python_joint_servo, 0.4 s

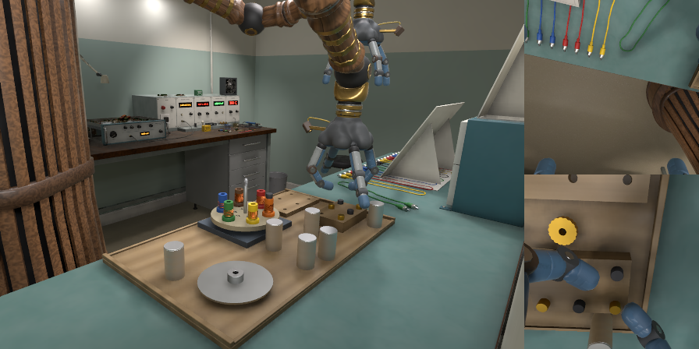R joints 17 74 -112 76 79 -66 55, 698 -5 72, -1 -1 -100, 98 18 -1, 38, tips 0 -29 162, 144 0 160, 0 28 163, -143 0 160. L joints 45 72 -74 84 69 -103 145, 778 328 337, 0 0 -100, 37 -93 0, 195, tips 0 110 179, 110 0 179, 0 -110 179, -110 0 179. Torso joints 566. Camera 548 -838 330, -5 96 -26, 100 6 3
right.servo_j([0.290, 1.294, -1.950, 1.328, 1.375, -1.155, 0.954])
right.gripper.move(0.038)
right.move_thumb(0.000, -0.029, 0.162)
right.move_index(0.144, 0.000, 0.160)
right.move_middle(0.000, 0.028, 0.163)
right.move_ring(-0.143, 0.000, 0.160)
left.servo_j([0.788, 1.250, -1.284, 1.461, 1.207, -1.802, 2.534])
left.gripper.move(0.195)
left.move_thumb(0.000, 0.110, 0.179)
left.move_index(0.110, 0.000, 0.179)
left.move_middle(0.000, -0.110, 0.179)
left.move_ring(-0.110, 0.000, 0.179)
torso.move(0.566)

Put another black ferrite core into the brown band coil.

right.servo_j([0.277, 1.288, -1.949, 1.315, 1.364, -1.148, 0.960])
right.move_index(0.147, 0.000, 0.156)
right.move_middle(0.000, 0.029, 0.162)
right.move_ring(-0.147, 0.000, 0.157)
